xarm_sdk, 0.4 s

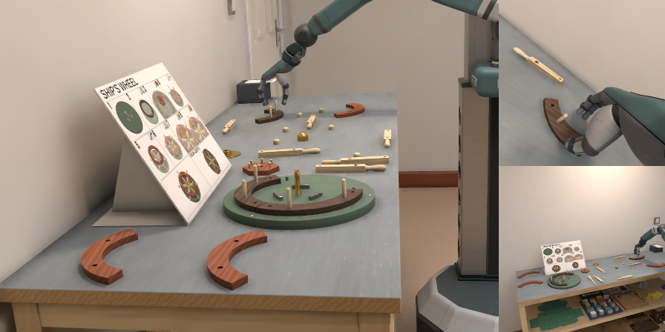R -42 -723 59, 0 0 -100, -16 -99 0, 47, tips 15 16 124, 24 78 126, 7 78 125. Base. Camera 2120 -340 417, -94 -21 -25, -20 98 -7
arm.set_servo_cartesian([-42.5, -722.6, 59.4, -179.9, -0.1, -9.4])
arm.set_gripper_position(420)
arm.move_thumb(15.0, 15.7, 124.3)
arm.move_index(24.3, 78.2, 125.7)
arm.move_middle(6.8, 78.2, 125.4)
base.move(0.0, 0.0, 0.0)

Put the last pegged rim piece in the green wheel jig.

arm.set_servo_cartesian([-47.9, -722.2, 56.1, -179.9, 0.0, -9.4])
arm.set_gripper_position(424)
arm.move_thumb(15.1, 15.7, 124.3)
arm.move_index(24.3, 78.5, 125.7)
arm.move_middle(6.7, 77.8, 125.4)
